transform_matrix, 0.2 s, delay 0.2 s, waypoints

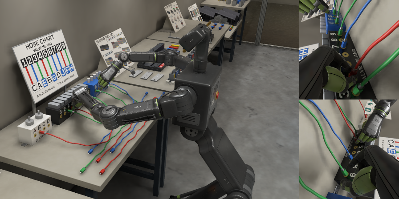R 630 -176 952, 51 0 -86, 0 100 0, 13, tips 15 27 124, 15 67 125, 7 43 74, -10 41 66, -21 39 59. L 695 46 902, 64 -3 -77, -2 100 -5, 0, tips 19 -37 123, 16 -59 126, 7 -45 62, -10 -43 56, -22 -42 51. Base. Camera -300 1544 1804, 31 -85 -43, -93 -36 5
right matrix: -0.861 0.000 0.509 0.630 -0.001 1.000 -0.001 -0.176 -0.509 -0.001 -0.861 0.952; gripper: 0.013; thumb: 0.015 0.027 0.124; index: 0.015 0.067 0.125; middle: 0.007 0.043 0.074; ring: -0.010 0.041 0.066; little: -0.021 0.039 0.059
left matrix: -0.768 -0.020 0.641 0.695 -0.050 0.998 -0.029 0.046 -0.639 -0.054 -0.767 0.902; gripper: 0.000; thumb: 0.019 -0.037 0.123; index: 0.016 -0.059 0.126; middle: 0.007 -0.045 0.062; ring: -0.010 -0.043 0.056; little: -0.022 -0.042 0.051
base: 0.000 0.000 0.000

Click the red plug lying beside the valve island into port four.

right matrix: -0.863 0.009 0.505 0.631 0.007 1.000 -0.007 -0.175 -0.505 -0.002 -0.863 0.951; thumb: 0.015 0.028 0.124; index: 0.015 0.066 0.125; middle: 0.006 0.043 0.074; ring: -0.010 0.040 0.065
left matrix: -0.758 -0.032 0.651 0.701 -0.058 0.998 -0.018 0.052 -0.650 -0.051 -0.759 0.902; thumb: 0.019 -0.065 0.111; index: 0.022 -0.028 0.111; middle: 0.007 -0.045 0.063; little: -0.021 -0.042 0.051
